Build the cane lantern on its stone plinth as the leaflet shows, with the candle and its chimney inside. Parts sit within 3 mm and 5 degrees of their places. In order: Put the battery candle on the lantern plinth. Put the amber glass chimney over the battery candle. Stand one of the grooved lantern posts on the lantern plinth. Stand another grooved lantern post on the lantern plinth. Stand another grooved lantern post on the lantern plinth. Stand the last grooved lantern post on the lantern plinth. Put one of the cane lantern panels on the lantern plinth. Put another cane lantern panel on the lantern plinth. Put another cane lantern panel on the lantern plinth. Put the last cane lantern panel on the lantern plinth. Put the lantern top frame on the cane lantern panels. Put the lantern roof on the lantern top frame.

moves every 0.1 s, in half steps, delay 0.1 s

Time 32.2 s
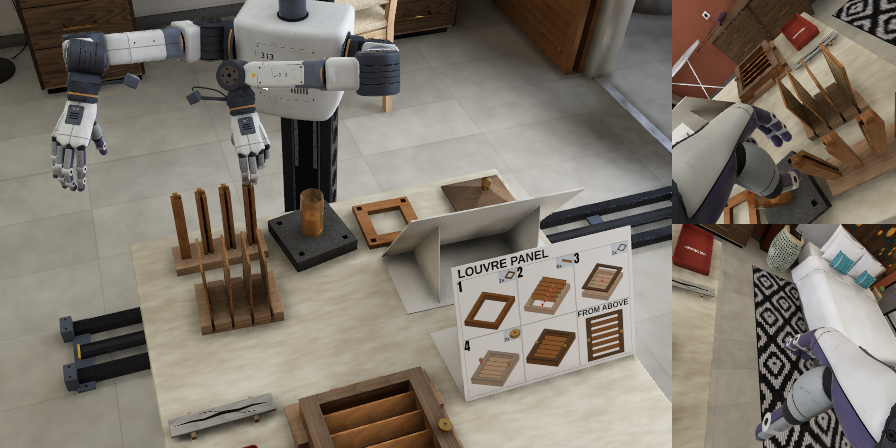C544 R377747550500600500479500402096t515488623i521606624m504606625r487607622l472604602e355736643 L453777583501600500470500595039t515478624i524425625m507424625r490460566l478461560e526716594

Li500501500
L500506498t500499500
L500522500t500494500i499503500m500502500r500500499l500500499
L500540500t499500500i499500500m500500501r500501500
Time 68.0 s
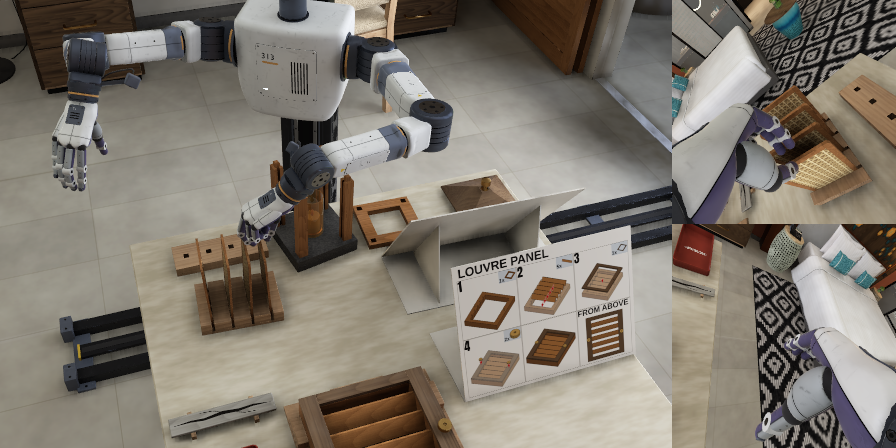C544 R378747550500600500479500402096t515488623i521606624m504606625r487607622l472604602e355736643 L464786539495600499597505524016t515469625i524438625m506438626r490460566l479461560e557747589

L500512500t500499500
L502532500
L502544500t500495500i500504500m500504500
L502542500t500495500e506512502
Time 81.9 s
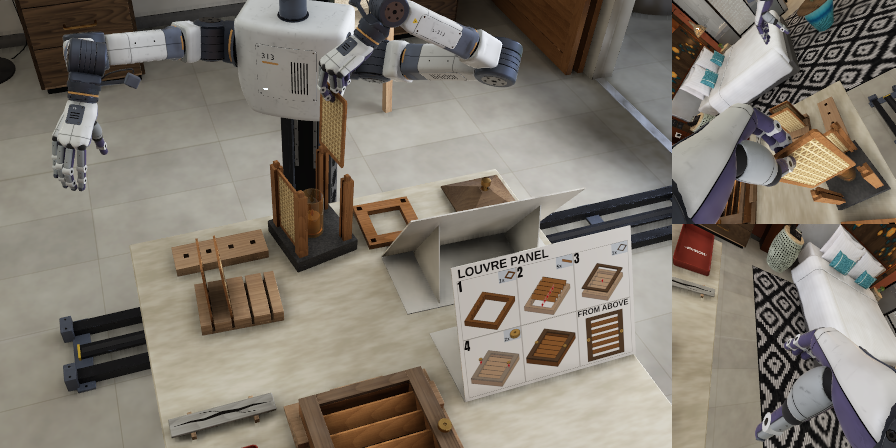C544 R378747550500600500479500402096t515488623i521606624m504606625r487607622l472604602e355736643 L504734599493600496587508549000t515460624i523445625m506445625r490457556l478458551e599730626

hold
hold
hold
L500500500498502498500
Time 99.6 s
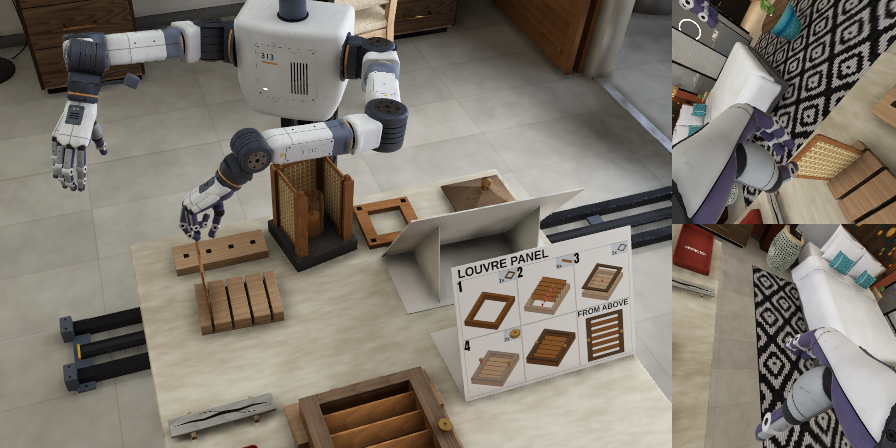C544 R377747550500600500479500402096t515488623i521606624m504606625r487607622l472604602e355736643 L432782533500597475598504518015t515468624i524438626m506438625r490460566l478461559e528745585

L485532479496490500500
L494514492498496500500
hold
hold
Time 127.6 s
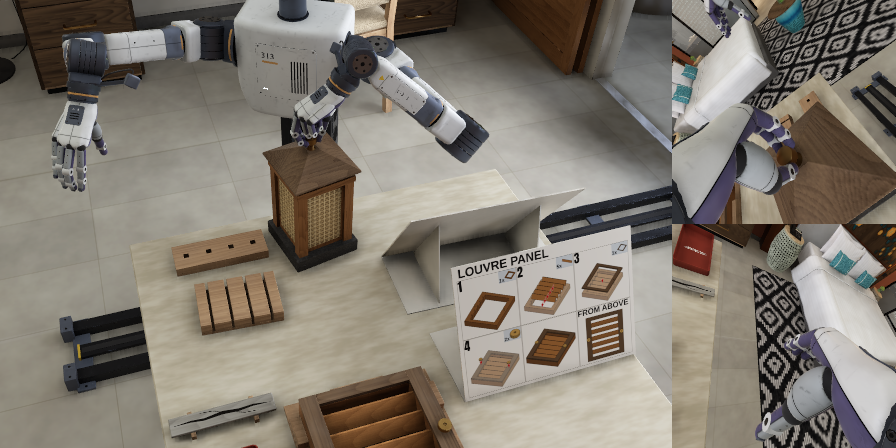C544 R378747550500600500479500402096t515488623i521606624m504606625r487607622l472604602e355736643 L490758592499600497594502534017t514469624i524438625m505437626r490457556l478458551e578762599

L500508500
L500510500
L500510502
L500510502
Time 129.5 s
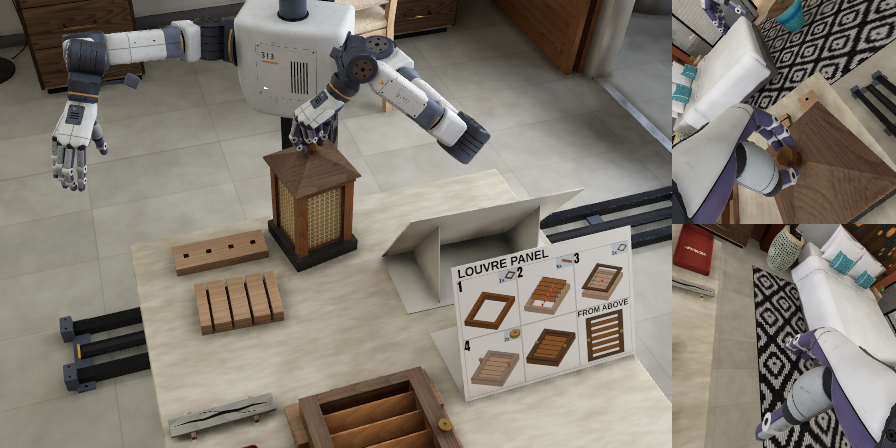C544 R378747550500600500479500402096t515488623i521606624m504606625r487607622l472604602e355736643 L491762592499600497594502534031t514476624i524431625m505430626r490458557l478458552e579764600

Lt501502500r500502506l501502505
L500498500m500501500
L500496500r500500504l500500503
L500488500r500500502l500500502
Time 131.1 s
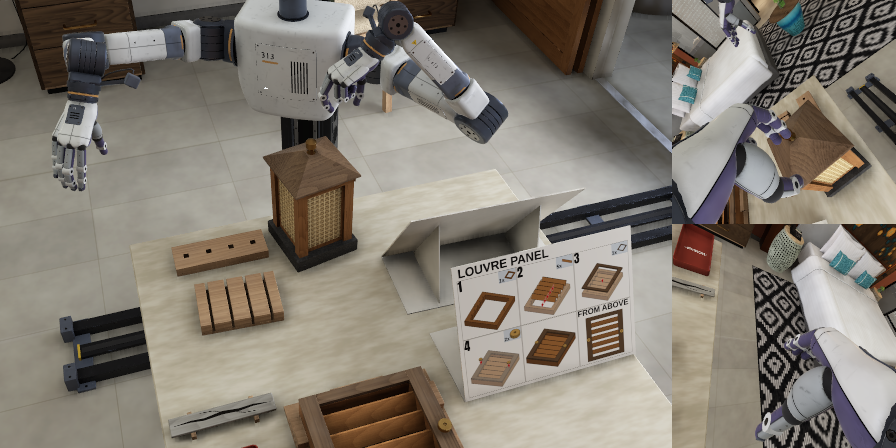C544 R378747550500600500479500402096t515488623i521606624m504606625r487607622l472604602e355736643 L510743606498600496594503534050t515485624i524421625m506420625r490460566l479461560e590754608

hold
hold
hold
hold
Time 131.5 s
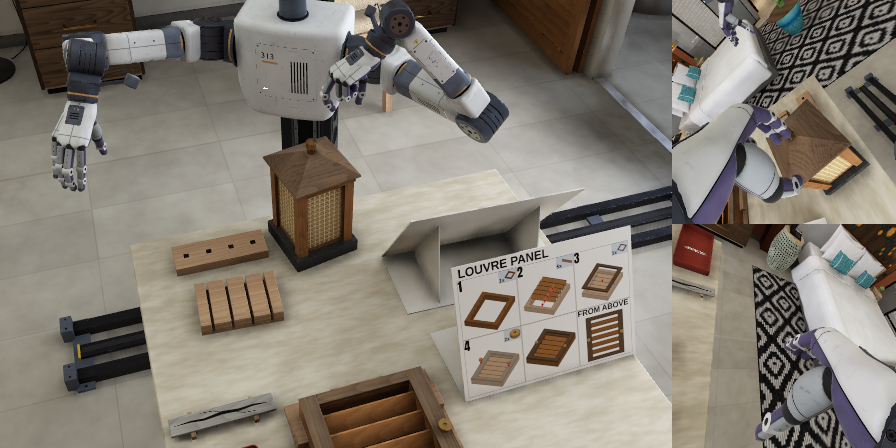C544 R377747550500600500479500402096t515488623i521606624m504606625r487607622l472604602e355736643 L510743605499600497594502534050t515485624i524421625m506420625r490460566l479461560e590754608

hold
hold
hold
hold
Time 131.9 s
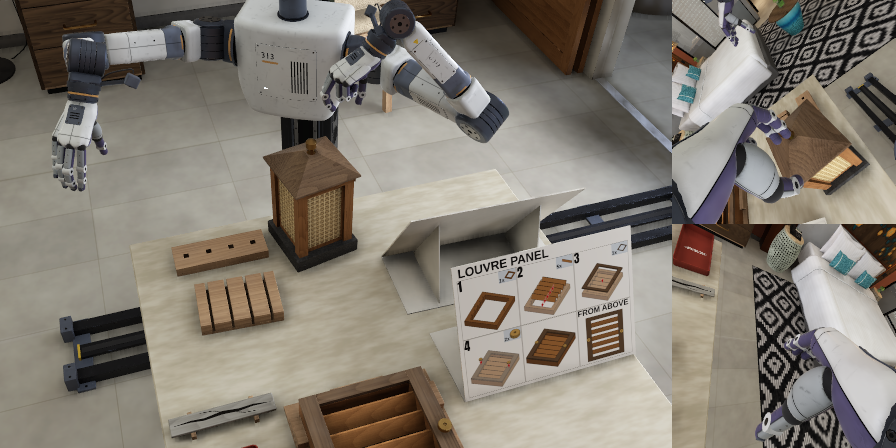C544 R378747550500600500479500402096t515488623i521606624m504606625r487607622l472604602e355736643 L510743605499600497594502534050t515485624i524421625m506420625r490460566l479461560e590754608

hold
hold
hold
hold
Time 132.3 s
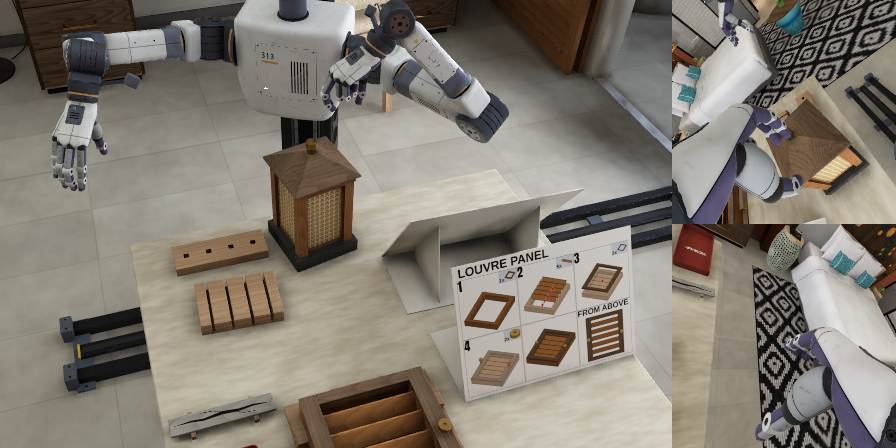C544 R378747550500600500479500402096t515488623i521606624m504606625r487607622l472604602e355736643 L510743605499600497594502534050t515485624i524421625m506420625r490460566l479461560e590754608

done
